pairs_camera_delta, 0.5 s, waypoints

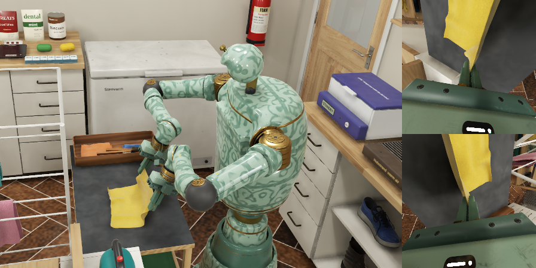R -231 143 1808, -54 77 34, -80 -34 -49, 2. L -172 255 1629, -47 86 19, 81 34 48, 2. Base. Camera 1132, 8 -86 -50

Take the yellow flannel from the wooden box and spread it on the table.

R: position x=+31 y=+23 z=+25 rotation rx=-1.1 ry=-1.0 rz=+0.7 grip=-1 | L: position x=+32 y=+24 z=+24 rotation rx=+1.7 ry=+0.0 rz=+2.2 grip=-2 | base forward=+0 left=+0 turn_left=+0.0
